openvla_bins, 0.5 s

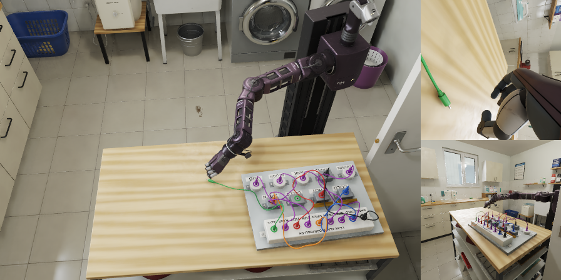R -2 125 1585, -55 29 79, -41 73 -55, 13, tips 14 21 91, 14 57 91, 5 36 62, -9 34 55, -18 33 50. Base. Camera 1427, -3 -61 -79

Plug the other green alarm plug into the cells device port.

129 152 158 129 130 130 41 128 128 128 128 128 128 128 128 128 128 128 128 128 128 128 128 128 128
